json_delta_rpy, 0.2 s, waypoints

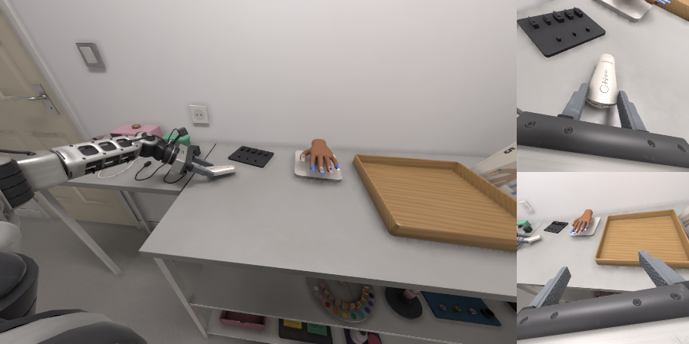R 379 -301 241, 76 50 -42, 55 -84 0, 110. L 507 421 35, 53 -62 -58, -76 -65 0, 46. Base. Head 26 35. Camera 120 39 382, 74 36 -57, 44 -90 0

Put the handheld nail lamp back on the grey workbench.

{"right": {"position": {"x": -0.2, "y": -0.2, "z": 0.7}, "rotation": {"roll": -0.2, "pitch": 0.2, "yaw": 0.7}}, "left": {"position": {"x": -0.2, "y": 0.1, "z": -16.6}, "rotation": {"roll": 0.1, "pitch": 0.0, "yaw": 0.0}, "grip": 0.33}, "head": {"pan": 0.1, "tilt": 0.0}}
